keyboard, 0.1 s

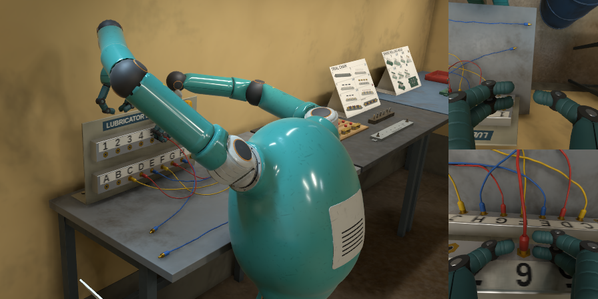R -184 680 1835, -16 98 12, -56 1 -83, 22, tips 0 -20 129, 12 19 131, -12 19 130. L -291 476 1489, 10 99 -9, -66 -1 -75, 24, tips 0 22 129, 12 -20 130, -12 -20 130. Base. Camera 861, 2 36 93, 100 -5 0

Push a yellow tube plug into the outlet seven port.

R> d12 r8 s3 e1 z2 middle 0 -1 -1 L> x1
